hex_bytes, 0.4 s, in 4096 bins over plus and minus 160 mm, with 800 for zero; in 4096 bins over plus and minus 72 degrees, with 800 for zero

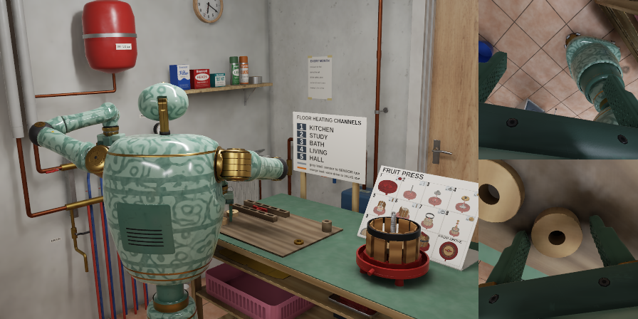R -100 686 1926, 1 100 1, 100 -1 2, 68. L -552 419 1942, 0 100 0, 97 0 -23, 110. Base. Camera 714, -1 21 98, 100 3 0

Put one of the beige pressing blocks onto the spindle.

7F97FE8137FE80B801BDE800800800800800800000800800800
